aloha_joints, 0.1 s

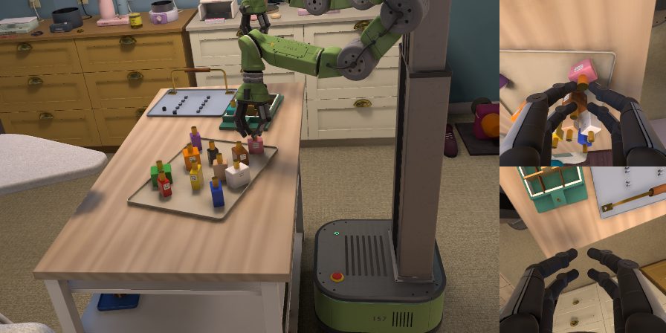R joints 30 -19 86 47 63 -151 53, 437 -401 205, 0 0 -100, 94 -34 0, 14, tips 18 -15 146, 18 15 147, -18 15 146, -18 -14 146. L joints -18 -44 73 71 28 -124 42, 388 164 80, 8 25 -97, -96 29 0, 15, tips 18 15 147, 18 -16 147, -18 -16 147, -18 15 147. Torso joints 740. Base. Camera 136 1559 768, 17 -85 -49, -99 -14 -9
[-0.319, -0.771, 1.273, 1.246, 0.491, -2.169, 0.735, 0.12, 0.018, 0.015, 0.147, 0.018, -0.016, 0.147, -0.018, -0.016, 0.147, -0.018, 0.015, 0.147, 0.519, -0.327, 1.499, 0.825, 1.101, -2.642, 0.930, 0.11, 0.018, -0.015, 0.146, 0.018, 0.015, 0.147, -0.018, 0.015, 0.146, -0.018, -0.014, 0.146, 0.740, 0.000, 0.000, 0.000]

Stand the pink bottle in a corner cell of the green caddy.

[-0.317, -0.759, 1.243, 1.237, 0.470, -2.128, 0.718, 0.00, 0.018, 0.007, 0.143, 0.018, -0.004, 0.142, -0.018, -0.005, 0.142, -0.018, 0.004, 0.142, 0.519, -0.327, 1.499, 0.825, 1.101, -2.642, 0.930, 0.11, 0.018, -0.014, 0.146, 0.018, 0.015, 0.147, -0.018, 0.014, 0.147, -0.018, -0.015, 0.146, 0.740, 0.000, 0.000, 0.000]
